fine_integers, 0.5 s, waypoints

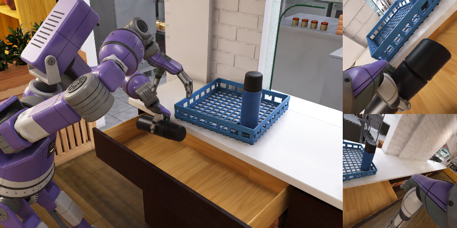R 482 56 537, 0 0 -100, 100 0 0, 96, tips 15 -12 123, 21 106 124, 4 106 125, -13 107 122. L 372 343 214, -21 -3 -98, -61 -78 15, 64, tips 16 -6 125, 21 -84 126, 4 -86 125, -12 -87 122. Camera 662 -921 991, -16 86 -48, 98 17 -2
48159,5585,53716,22197,22217,11,9600,1492,-1201,12307,2112,10563,12425,393,10631,12533,-1256,10666,12163,37197,34273,21353,28638,-9994,-2885,6419,1627,-625,12487,2114,-8446,12583,433,-8641,12496,-1228,-8699,12170

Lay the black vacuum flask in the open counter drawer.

48135,5571,53720,22200,22219,9,9600,1492,-1200,12307,2113,10562,12425,393,10631,12533,-1256,10666,12164,35974,34102,9022,29042,-9729,-4708,4932,1432,-3423,12187,2089,-7371,12534,403,-7625,12384,-1215,-8113,12153
